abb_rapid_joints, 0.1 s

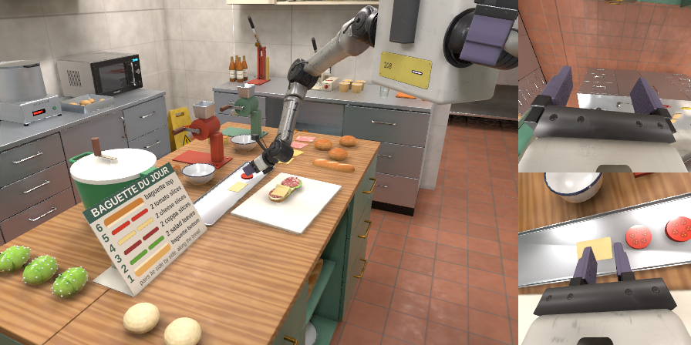R joints 23 60 -83 91 -15 -68 -47, 372 -506 79, 55 -59 -59, -73 -69 0, 30. L joints 13 106 7 107 -66 96 -32, 374 503 663, 13 -9 -99, -78 -63 -5, 94. Torso joints 672. Base. Camera 815 902 732, -30 -86 -41, -94 33 -1
T_ROB_R: MoveAbsJ [23.0,60.4,-83.3,91.5,-14.7,-67.8,-46.6], vmax, fine, tool0;
T_ROB_R: g_MoveTo 30.1;
T_ROB_L: MoveAbsJ [12.9,106.1,7.5,107.1,-65.9,95.5,-32.0], vmax, fine, tool0;
T_ROB_L: g_MoveTo 94.0;
Set_torso [672.1];
Set_base [0.0,0.0,0.0];

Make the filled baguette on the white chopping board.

T_ROB_R: MoveAbsJ [23.2,58.2,-83.0,84.7,-16.0,-62.7,-45.1], vmax, fine, tool0;
